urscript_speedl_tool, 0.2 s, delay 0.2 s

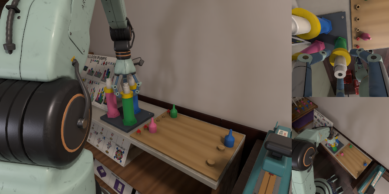R -97 282 714, -1 100 1, 19 1 -98, 57, tips 0 -37 146, 32 18 146, -32 18 146. Base. Camera 448, -2 40 92, 100 5 0

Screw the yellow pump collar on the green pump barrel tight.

speedl(in_tool([0.000, 0.000, -0.005, -0.01, -0.01, -1.69]), a=5)
rq_move(146)
set_thumb([0.000, -0.008, 0.005])
set_index([0.004, 0.003, 0.005])
set_middle([0.000, 0.000, 0.000])
set_base([0.000, 0.000, 0.00])
